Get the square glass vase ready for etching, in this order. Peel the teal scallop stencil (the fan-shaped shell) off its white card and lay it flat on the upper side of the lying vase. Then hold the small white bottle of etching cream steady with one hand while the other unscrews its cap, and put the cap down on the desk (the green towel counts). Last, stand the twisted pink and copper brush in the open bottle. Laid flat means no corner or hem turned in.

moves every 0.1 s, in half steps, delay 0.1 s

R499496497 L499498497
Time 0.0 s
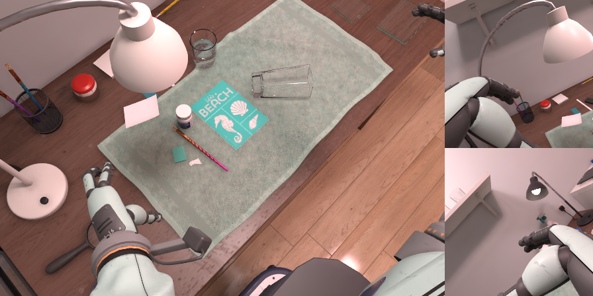C566 R591624359401490502501507600081t513490603i518589604m503590605e668647273 L472625288509587549573528438080t513510603i518411604m503411605e431618205

Rm500499500
Ri498500500m500484499 L502496496
R502498496i496500500m500463488 L502496496
Ri496500500m501452468
Ri497500500m502463463
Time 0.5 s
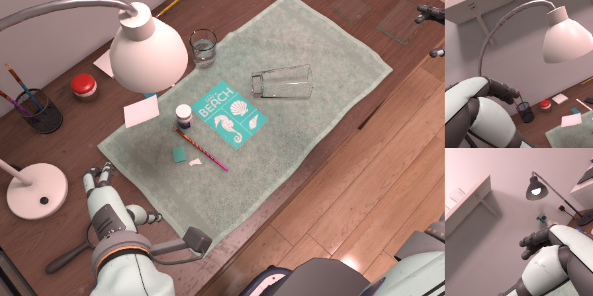C566 R591624359401490502501507600074t513490603i515589604m503563600e668647273 L472625288509587549573528438080t513510603i518411604m503411605e431617205

Rm501483472
hold
Rm500498494
Rm500500496
R498498499
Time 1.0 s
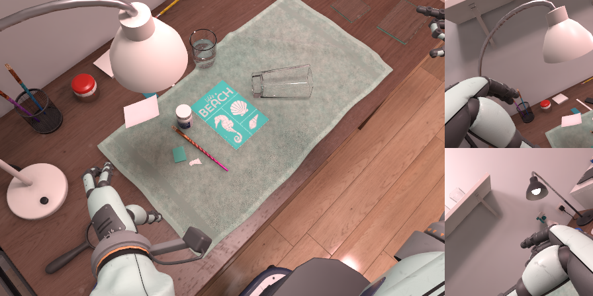C566 R591624359401490502501507600061t513489603i513589604m505536565e668647273 L472625288509587549573528438080t513510603i518411604m503411605e431617205

R494504504498496504500
R484514510493492505500
R469526518490488506500e487530543
R452538525487484509500e479544559
R434546529482478509500e471546575
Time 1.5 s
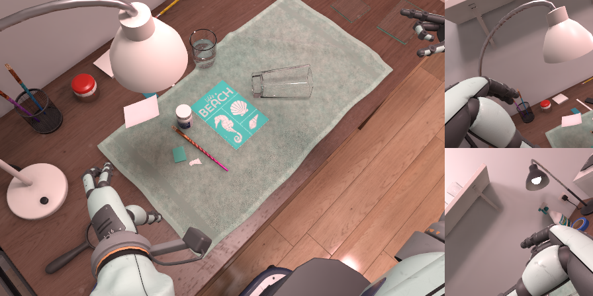C566 R585629363401485495493513599061t513489603i513589604m505537563e667652279 L472625288509587549573528438080t513510603i518411604m503411605e431617205

R416552529479472505500e463542587
R395554526479468501500e453536597
R378554519480466495500e442528605
R368554512481464488500e434516610
R363552505485464481500e425500612
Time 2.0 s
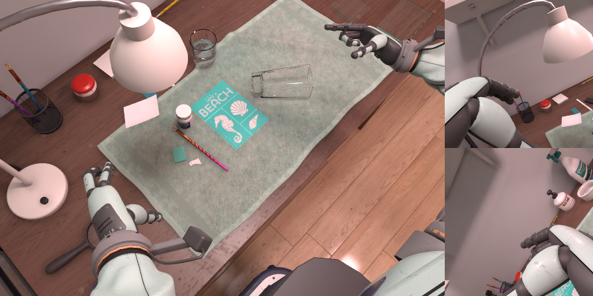C566 R557645370407479470464530588061t513489603i513589604m505537563e654664304 L472625288509587549573528438080t513510603i518411604m503411605e431617205

R367546502490466475500e423484609
R380540502494470468500e422466602
R398536507499476462500e426452590
R419528513504484462500
R440522521506490461500
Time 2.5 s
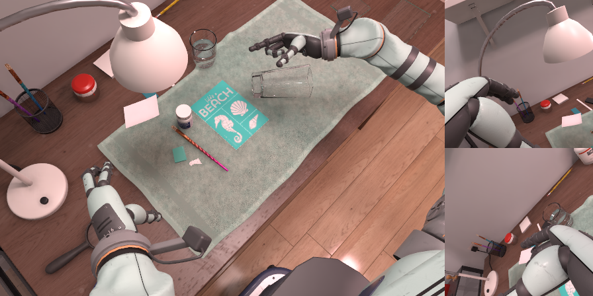C566 R524658372417500444451548573061t513489603i513589604m505537563e633660333 L472625288509587549573528438080t513510603i518411604m503411605e431617205

R459514529508494462500
R476506535510500467500e460438540
R488500537510504471500e470442529
R499496533509506478500e477456520
R503494526506506483500e482468513
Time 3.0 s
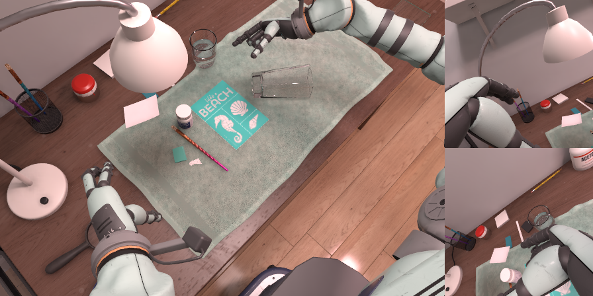C566 R516663381423529443466556575061t513489603i513589604m505537563e620644346 L472625288509587549573528438080t513510603i518411604m503411605e431617205

R504494515504504488500
hold
R501496498503500499500
hold
hold
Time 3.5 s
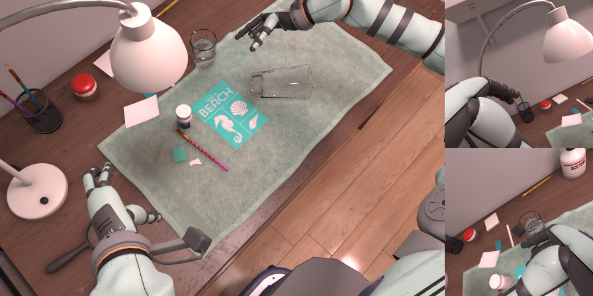C566 R516663385424535446471556577061t513489603i513589604m505537563e618639347 L472625288509587549573528438080t513510603i518411604m503411605e431617205

hold
hold
R500494496
R501492494
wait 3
R499506497 L499506497e498500495
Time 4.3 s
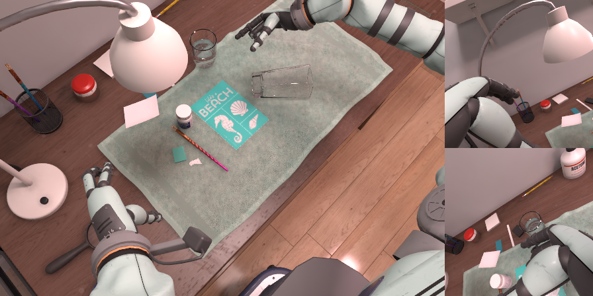C566 R517662384424535446471556578061t513489603i513589604m505537563e619639347 L472625288509587549573528438080t513510603i518411604m503411605e431617205

R498520499498500499500e495518506 L498520499e496494489
R498536499e496530507 L498534499e494502490
R498546499e498538508 L497546501498500499500e492514494
R498548499e499542506 L498550499e492520498
R501542498e499540506 L499542497e491524500
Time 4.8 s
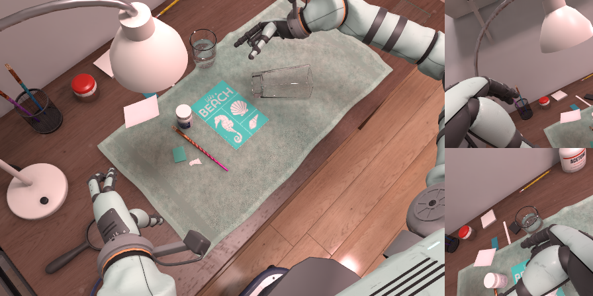C566 R516671385424535446472557577061t513489603i513589604m505537563e618645348 L472634288509587549573527437080t513510603i518411604m503411605e430618204

R502532496e501532507 L502530496e492522503
R503532495500500500500e500534509 L502532496e493526505
R500536496e500540509 L500536496e490530506
R501536498e500540509 L502538496e487548516
R501536498e501538507 L504540497e474618565
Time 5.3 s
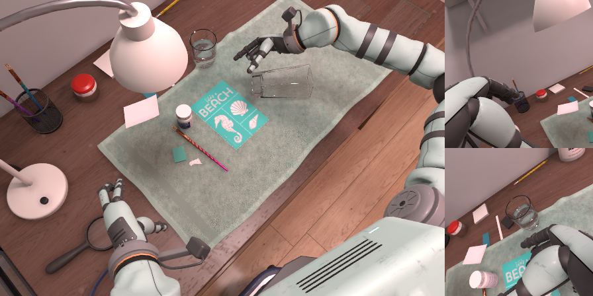C566 R516683385424536446472557577061t513489603i513589604m505537563e619655350 L471646288509587548573527437080t513510603i518411604m503411605e428624205

R502530496e501534507 L504534496e476678615
R500514496502500501500e502524505 L500520496e495674630
R503498495 L500502496e518630612
L504490496504500502500e520566562
L507490495e512526521
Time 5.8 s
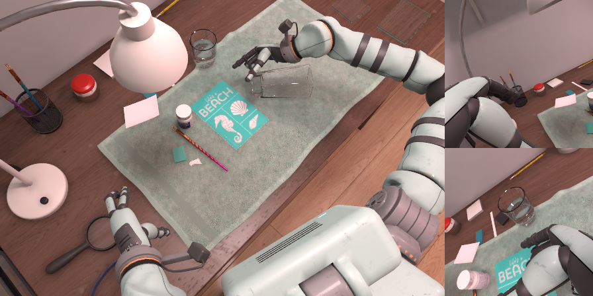C566 R516690385424536446472557577061t513489603i513589604m505537563e621661351 L471654288510587548573527437080t513510603i518411604m503411605e425660230

Le505518507
R499500497
Rt500501500i500499500 L499502502t500499500i500501500m500502500
R498504499504500493500t500507501i500493501 L516508517t500493501i500507501m500507500
R502508496507500486500t500510499i499489496 L539512538t500489501i500512501m500512500
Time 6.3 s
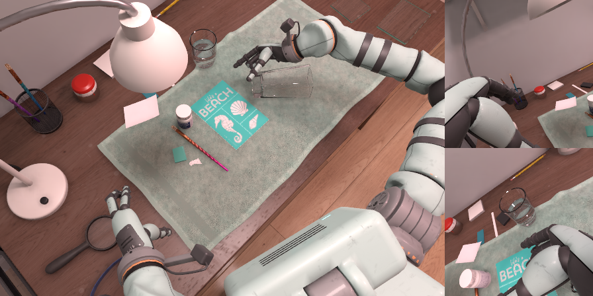C566 R516689384424536446472557577061t513490603i513588604m505537563e621661351 L472653288509587549573528438080t513510603i518411604m503411605e427662233

R502512496511500479500t500513494i500485489 L558516554t500485501i500514501m500512500e527476554
R501514498513500475500t500513488i500487487 L568522565t500487500i500512500m500512500e533466559
R501514498513500473500t500510488i501490491 L570524571t500488500i500511500m500512500e541474565
R499516497514500471500t501510492i501490496 L571526572t500488500i500511500m500512500e547476566
R497516496515500470500t501510496i501490499 L570526571t500487500i500512500m500512500e551482564
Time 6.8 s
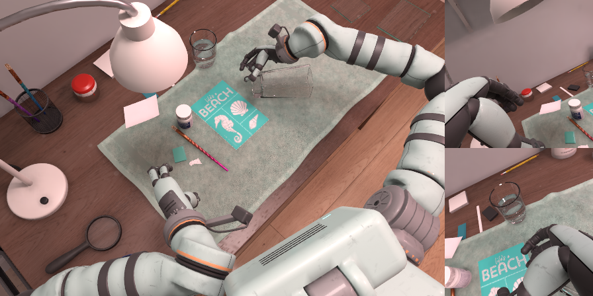C566 R516694385433555451483553583032t513508594i513568593m505537563e617657353 L487659304508587549573528438051t513492605i518430606m503428605e435653247

R499516497514500471500t501510498i500495499 L566530574502500496500t500489500i500512500m500512500e552490557
R499514497514500471500t500504499i500495500 L560536577502500492500t500490500i500506500m500511500e551522555
R497514496516500472500 L550540579503500490500t500497500i500506500m500505500
R497518496514500471500i500498500 L536552579505500487500t500496500i500504500m500504500
R496516498514500471500t500501500 L525558580506500483500t500497499i500504499m500502499
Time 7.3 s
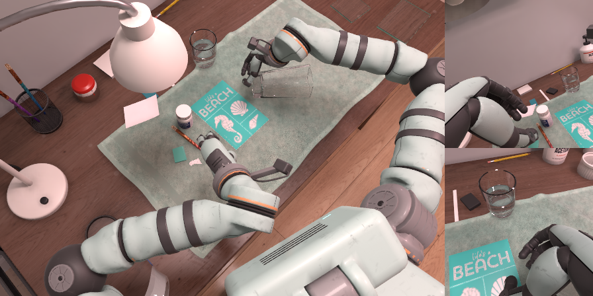C566 R517700385452578460497544590018t514518590i514559592m505537563e610657356 L505669326511586549575525438021t513478605i518443606m504445605e450653263

R496516498515500470500t500503500 L512564578507498481500t502482494i499512496m500507498
R497516496514500471500t500501500i500498500 L501568574506498479500t500498500i500501500m500501500
R497516496514500471500t500507498i501492497m501500498 L494572573508498475500t501489497i500508498m500504499e510546498
R497518496514500471500t500501500i500499500m501500500 L488572572508498475500t499507503i501495502m500498501e507534499
R497516496515500474500i500502500 L485568569507498477500e512536499
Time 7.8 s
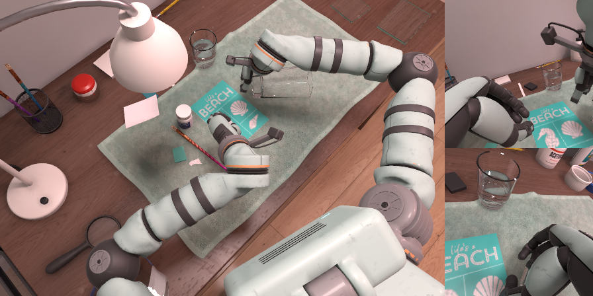C566 R516706385476593472507531595014t514520590i514556591m505537562e599658360 L508687348526581553580513441006t514469603i517451604m504449605e457671268

R497514496513500475500t500499501m500500501 L486566564507498477500t499507502e517538502
R497510496510500480500 L488554555505498480500e519530503
R499508497508500484500 L491542540505498485500e519522503
R499502497 L494522521504498491500
R500498496502500496500 L497504505
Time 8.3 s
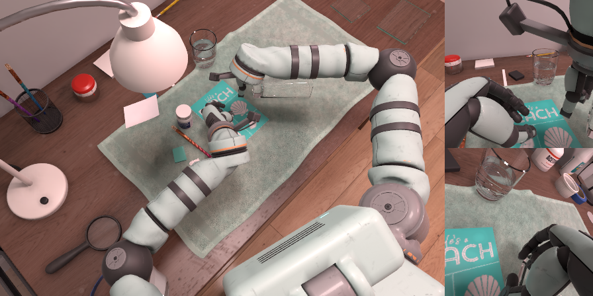C566 R516711386496598482513519597014t514521590i514558591m505537563e590658362 L506704366539572557582500443014t513474605i518447606m503447605e462679268

R502498496
hold
L499498497
hold
L500496496
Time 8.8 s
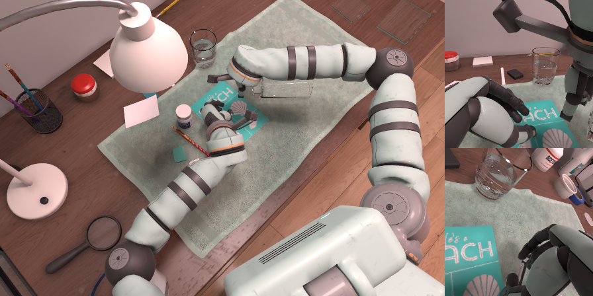C566 R517711386498598482513518598014t514521590i514558591m505537563e589658362 L505705367540571558582500443014t513474605i518447606m503447605e462679268

L500494496
L500494496
hold
hold
R501510498 L503514504
R503524499 L505530512501500498500
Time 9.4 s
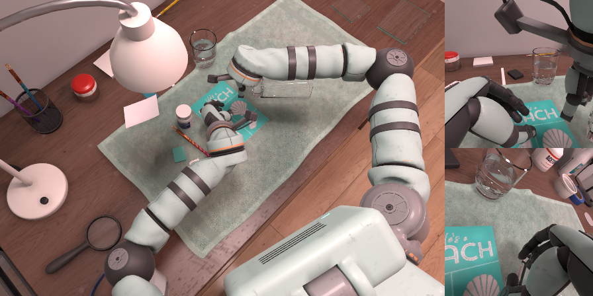C566 R517711386498598482513518598014t514521590i514558591m505537563e589658362 L505705366540571558582500443014t513474605i518447606m503447605e462679268

R505530498502500501500 L507538517
R505530498 L507540517
R503524499 L506534514
R504518497 L504524509
L503512504
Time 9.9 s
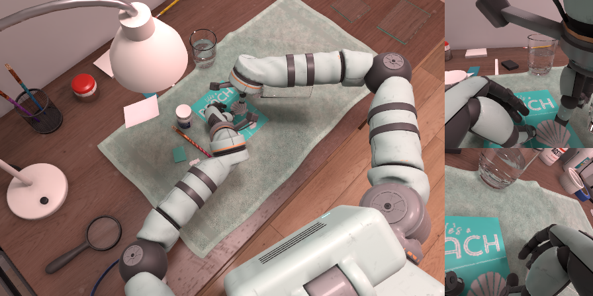C566 R517720386498599483513517598014t514521590i514558591m505537563e590661362 L507715371541571558582499443014t513474605i518447606m503447605e468684270

R501498498
hold
hold
hold
L500502496
L500506496
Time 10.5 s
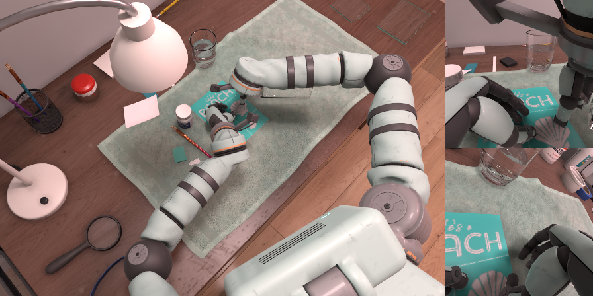C566 R518721386498599483513517598014t514521590i514558591m505537563e590662362 L508717372541571558582499443014t513474605i518447606m503447605e470684270

L499508497
L499510497
L502510496
L502510496m499499501
Lm499499501
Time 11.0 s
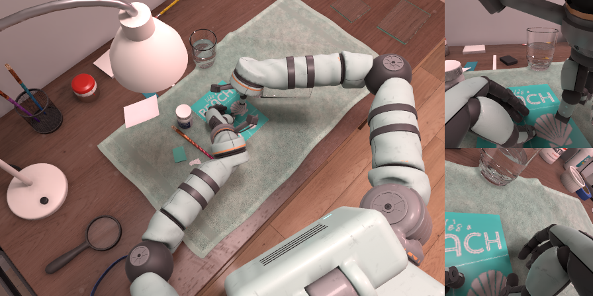C566 R518721386498599483513517598014t514521590i514558591m505537563e590662362 L507719372540571558582500443014t513474605i518447606m504447604e470685270

hold
L501510498m498499502
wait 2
R498504499 Lm497498503
R496510498
R496510498
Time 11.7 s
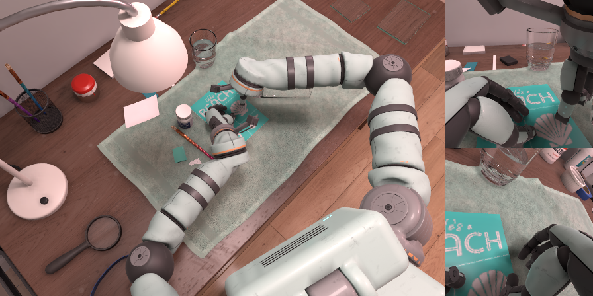C566 R518722386498599483513517598014t514521590i514558591m505537563e590663362 L507719372540570559582501443014t513474605i518447606m504448604e470686270

R497506496 Lm497497502
R496502496 L501510498
R494502495i500500501
R493500492 L499510497
R494500490 L500508496
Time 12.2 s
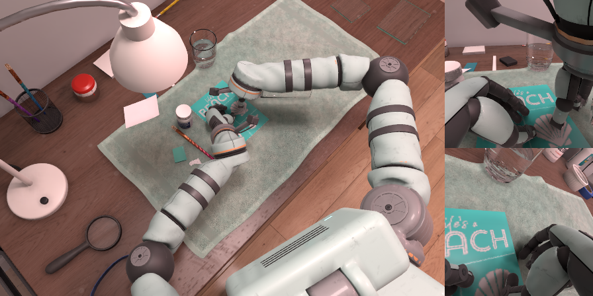C566 R517723385498599483513517598013t514521590i514558591m505537563e589664362 L508719372540570559582501443014t513474605i518447606m503448605e470685270

R494500490 Lm498496503
R495500493
R496502494i500499501
Ri500498501 L501510498
hold
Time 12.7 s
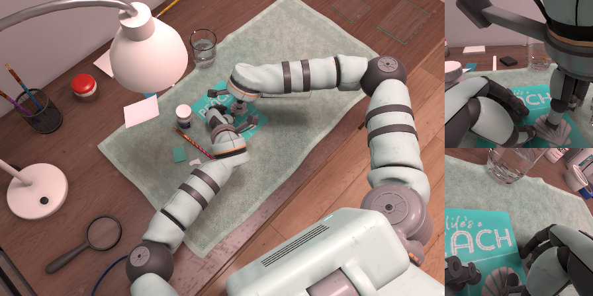C566 R516723384497599484513517598015t514521590i514560592m505537563e588664362 L508719372540570559582501443014t513474605i518447606m503447606e470686270

R497502496i500497501 Lm498496502
Ri500496500
R495502493
R493502492i500495500
R494500490i501495499
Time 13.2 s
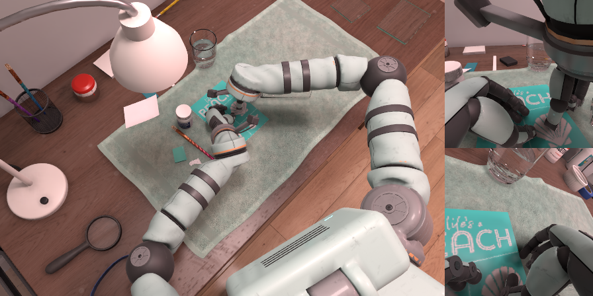C566 R516723384497599484514516598015t514521590i514560592m505537563e588664362 L508719372540571559582501443014t513474605i518447606m503447605e470686270

R494500490i501494499
R493498492 Lm499495502
R495496493t501499500i501493498
R495496493
R496494494i501493498
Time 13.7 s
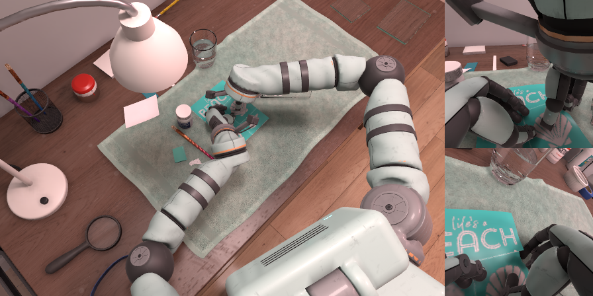C566 R515723383497599483513517598014t514521590i514560593m505537563e587664362 L507719372540571558582501443014t513474605i518447606m503448605e470686270

R496492494i501494498
R497492496 L499510497
R497492496
R497492496i501497498 Lm498494503
hold
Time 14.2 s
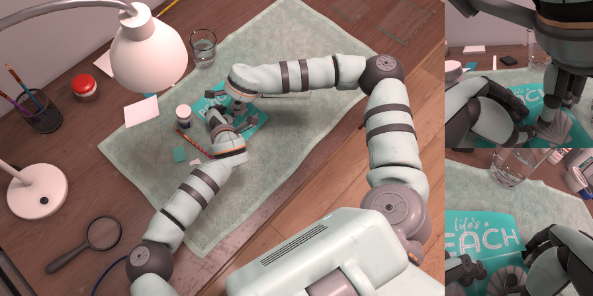C566 R514721382497599483513517598014t515520590i514556591m505537562e587663362 L507719372540571558582501443014t513474605i518447606m504448604e470686270

Ri500498499 L501510498m498494504
hold
Ri500499500
R499498497
R502498501i500499500 Lm498493503
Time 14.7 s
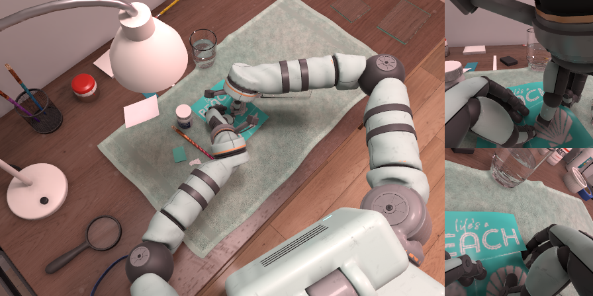C566 R514721382498599483513517598014t515520590i514556591m505537563e587663362 L507719372540571559582501443014t513474605i518447606m504448605e470686270

R504498504
R505498507 Lm497493503
R505498507
R505498507i500499500 Lm497492503
R505498507i500501500
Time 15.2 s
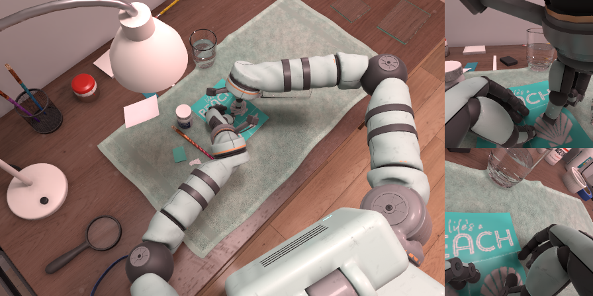C566 R516721384498599483513517598014t515520590i514556591m505537562e588662362 L507719372540570559582501443014t513474605i518447606m503447605e470686270

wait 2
Ri500501500
hold
Lm498492504
hold
R500500500
R499500502
hold
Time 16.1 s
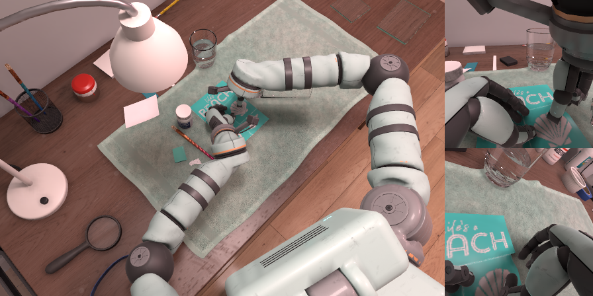C566 R516721385498599483513517598015t515520590i514558591m505537563e589662362 L508719372540570559582501443014t513474605i518447606m503447605e470686270

hold
hold
R496498500497490501500
R494496499496480500500
R491494500494476499500
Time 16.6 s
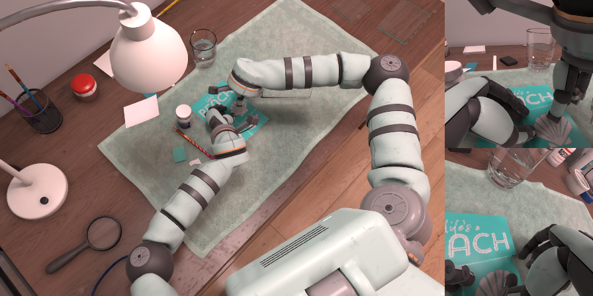C566 R516721385498598482508518598015t515520590i514558591m505537563e589662362 L508719372540570559582501443014t513474605i518447606m503447605e470686270

R491492500494472499500
R491492500493470501500 Lm498491503
R491496500491470500500
R492502498494476499500
R494508499496484500500
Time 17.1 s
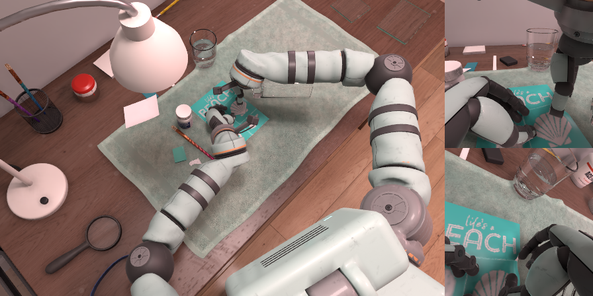C566 R514720385505597475481525595015t515520590i514558591m505537563e590662362 L508719372540571559582501443014t513474605i518447606m503447605e470686270

R496512498
R498514499500498500500
Lm498491504
R499502497
hold
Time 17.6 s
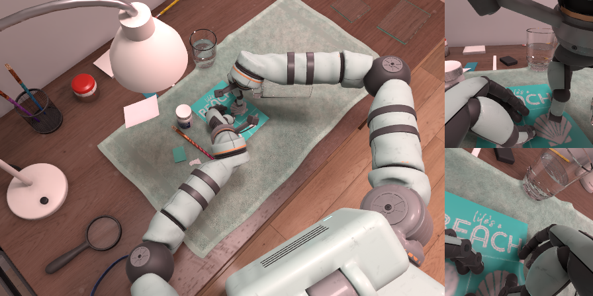C566 R513722385506597475476526594014t515520590i514557591m505537563e590663362 L508719372540571559582501443014t513474605i518447606m503447605e470686270

Ri500500501
hold
R500502496
R501502494i499500502
R502502492
